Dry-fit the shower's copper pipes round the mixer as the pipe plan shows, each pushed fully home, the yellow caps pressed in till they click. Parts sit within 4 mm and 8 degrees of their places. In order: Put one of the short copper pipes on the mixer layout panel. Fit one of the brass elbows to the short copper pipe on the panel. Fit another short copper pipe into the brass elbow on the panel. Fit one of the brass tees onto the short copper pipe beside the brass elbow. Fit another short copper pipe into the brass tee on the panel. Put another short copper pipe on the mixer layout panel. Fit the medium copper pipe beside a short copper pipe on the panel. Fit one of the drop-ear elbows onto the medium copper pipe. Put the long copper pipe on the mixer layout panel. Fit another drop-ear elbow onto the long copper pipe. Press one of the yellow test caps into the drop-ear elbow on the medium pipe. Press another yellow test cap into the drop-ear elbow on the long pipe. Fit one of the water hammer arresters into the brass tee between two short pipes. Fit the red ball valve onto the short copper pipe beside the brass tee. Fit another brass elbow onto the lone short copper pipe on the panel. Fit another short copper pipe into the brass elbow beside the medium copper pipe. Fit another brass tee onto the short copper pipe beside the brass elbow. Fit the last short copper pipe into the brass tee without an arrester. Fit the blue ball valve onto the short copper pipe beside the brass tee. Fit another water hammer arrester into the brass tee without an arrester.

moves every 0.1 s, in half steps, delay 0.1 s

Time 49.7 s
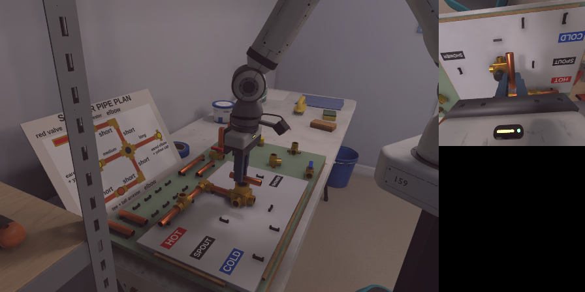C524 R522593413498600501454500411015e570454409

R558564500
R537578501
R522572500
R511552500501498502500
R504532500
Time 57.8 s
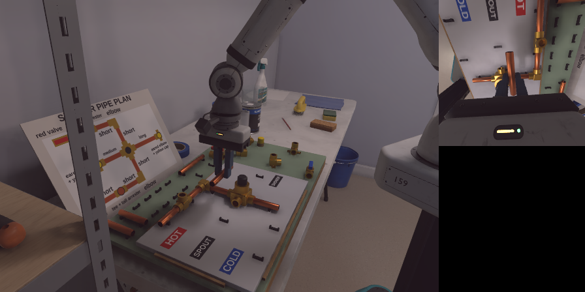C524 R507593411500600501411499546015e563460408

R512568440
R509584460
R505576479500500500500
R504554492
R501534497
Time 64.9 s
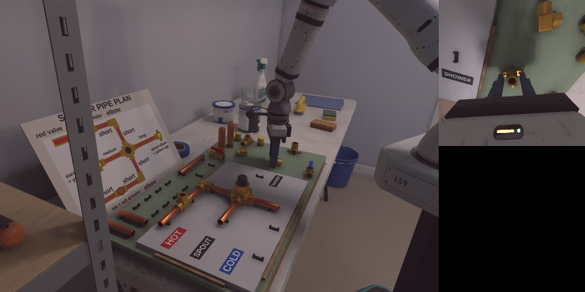C524 R549614479501600501503499600035e575469456

R500510500
hold
hold
R500498500500500500466
hold
R500500500
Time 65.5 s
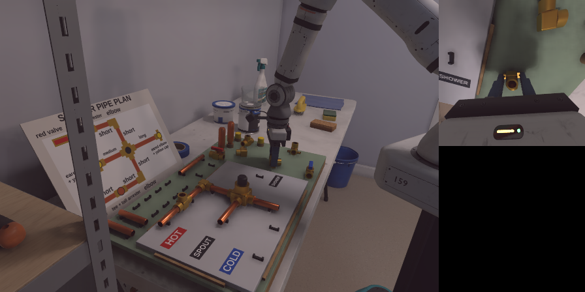C524 R549615479500600501503499600030e575469456

hold
hold
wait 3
R499488496500498500500
R494474489500496500500
R482454468501490502500
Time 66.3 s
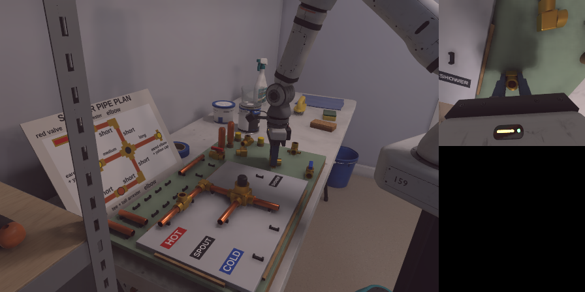C524 R549614478500600501503499600024e575468455

R471442445500480500500
R458440416500470500500
R446446396500464500500
R443452387498462501500
R440454386497460499500
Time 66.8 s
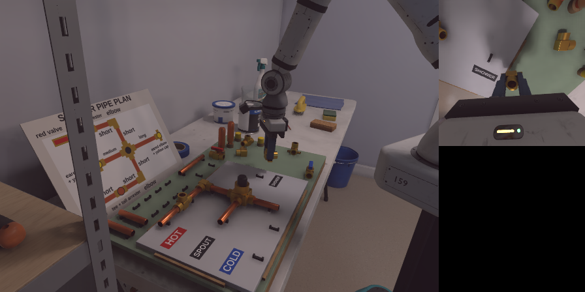C524 R539600460500600502481498598024e575457437

R440454386498460501500
R440454386498460501500
R442456385498460501500
R439462384498458501500
R439476382500458500500
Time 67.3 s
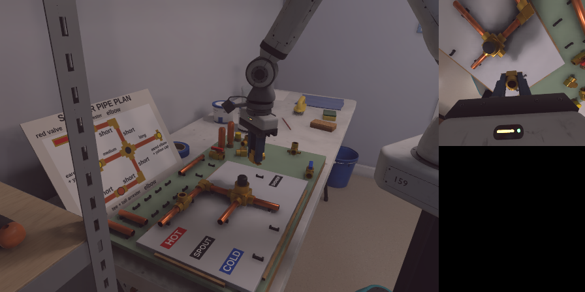C524 R525589432500600501449499586024e574452418

R436492381500458500500
R439516382498458501500
R440534386498460501500
R442548391498462501500
R447554398498466501500
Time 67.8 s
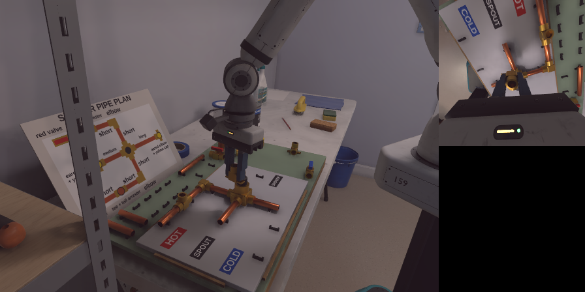C524 R510591403500600501422499563024e564459402

R456556416498470501500
R465556436498478501500
R480560463500486500500
R492560484
R499548496
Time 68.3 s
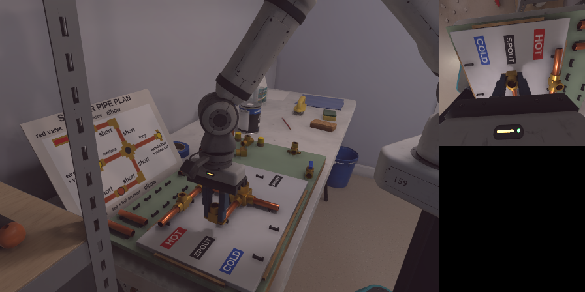C524 R501606386500600501411500546024e553472394

R500530500
R500516500
R501510502
hold
hold
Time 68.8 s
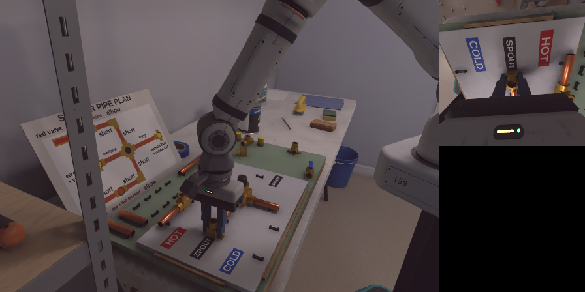C524 R501612386500600501411499546024e551475393

R500502500
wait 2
R501502502
R502502506
R504500509
R506500511
R506500511
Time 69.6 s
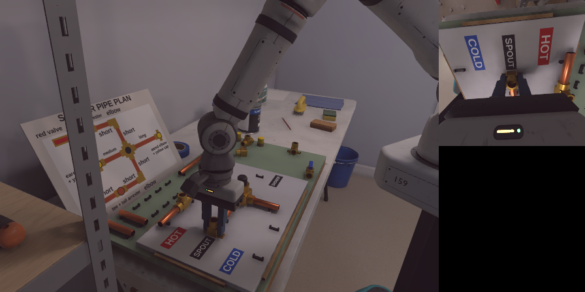C524 R501612388500600501411499546024e551475394

R506502511
R504502511
R506500511500500500500
R506502511
R506502511
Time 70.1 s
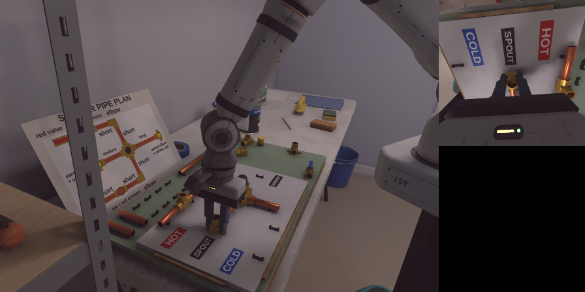C524 R503612390500600501411499545024e552474396

R505502509
hold
hold
R501500502500500500514
R501500502500500500509
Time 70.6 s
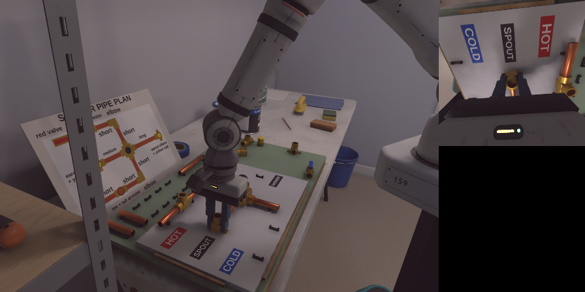C524 R503612391500600501411499546027e552474396

hold
hold
hold
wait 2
R500484500
R500468500
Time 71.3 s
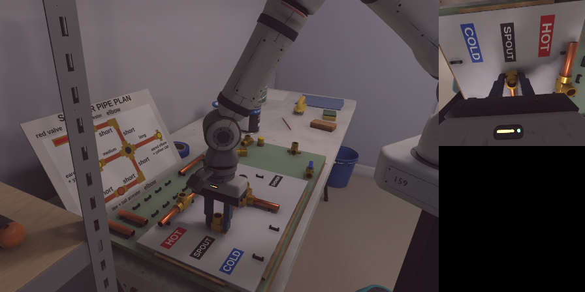C524 R503611391500600501411499546033e552473396

R501444502500502500500
R500434506500506500494
R496444517500518500500
R493466533500534500500
R487486556500560500500
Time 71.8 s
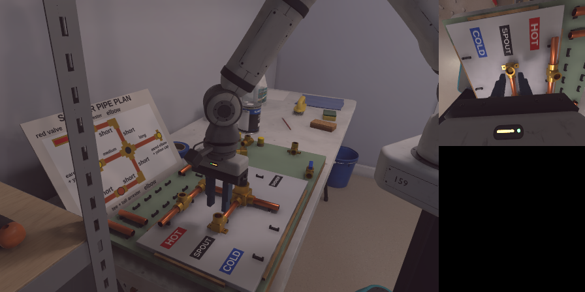C524 R503599394499600501417499556027e558465399

R481496575500582500500
R478504589500596500500
R478508594500602500500
R478508596500604500500
R479508598500606500500
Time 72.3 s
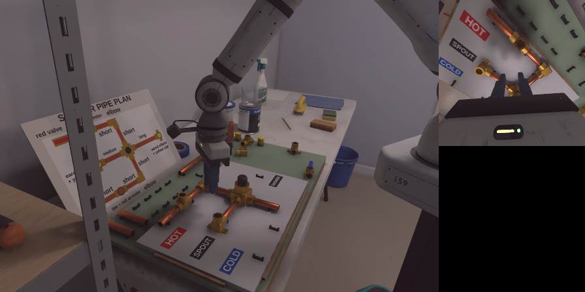C524 R498599415500600501483499598027e556468411

R476508596500606500500
R476508596500606500500
R476508596500606500500
R478508596500606500500
R478512596500604500500
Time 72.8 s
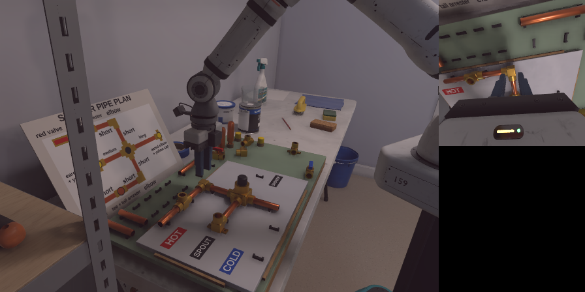C524 R492601440500600500568500573027e553475425

R478512596502604499500
R476514596503606501500
R476512595503604501500
R479512587500596500500
R482512577500586500500
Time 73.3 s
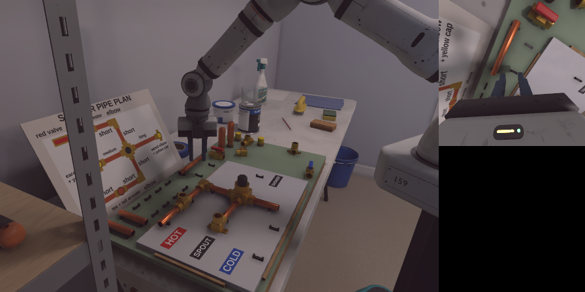C524 R486605463501600501600499494027e551485437

R485516563501570502500
R490520547501552502500
R494522530500532500500
R497520514502516499500
R498514505
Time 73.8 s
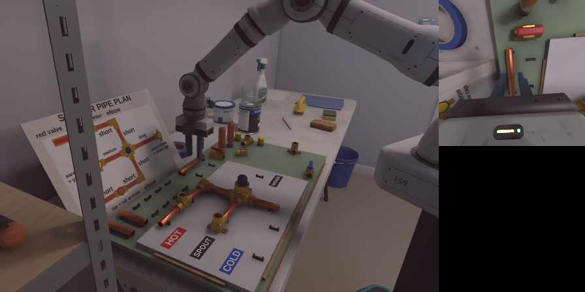C524 R484610474501600500589500454027e550493444

hold
hold
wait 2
R502512499
R502522499
R501526497
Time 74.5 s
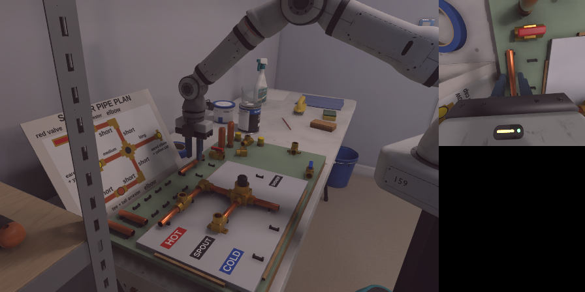C524 R484612474501600501589500454027e549495444

R497520499
R500512500
hold
hold
R500498500498500501474
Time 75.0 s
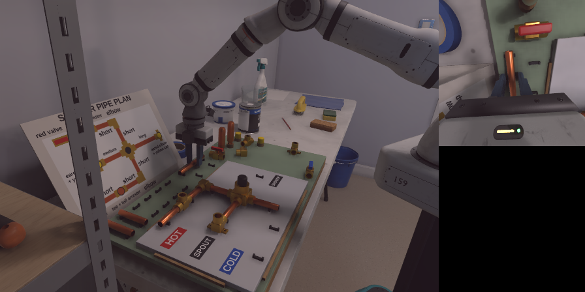C524 R484615474501600501589500454027e548497444

hold
hold
hold
hold
hold
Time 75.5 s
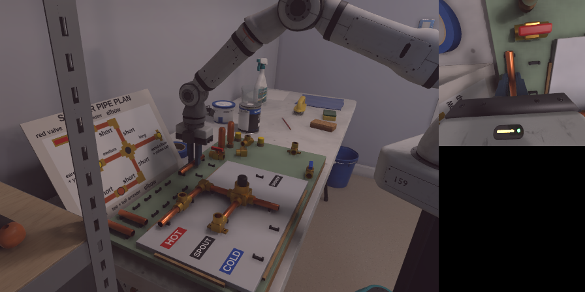C524 R484615474500600500589500454015e548497444

R500500500
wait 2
R502484499
R506470498
R521458488
R545458477
R578464458
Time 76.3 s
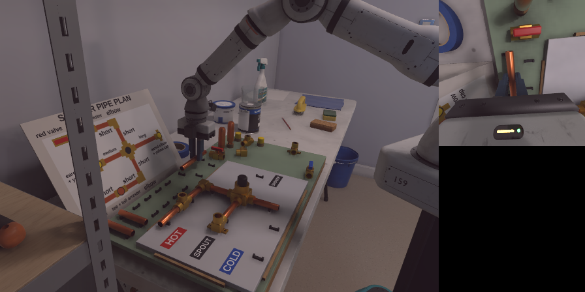C524 R488609472500600500589500454015e551488443

R606472445
R623480435
R627480433
R623482435
R612482441
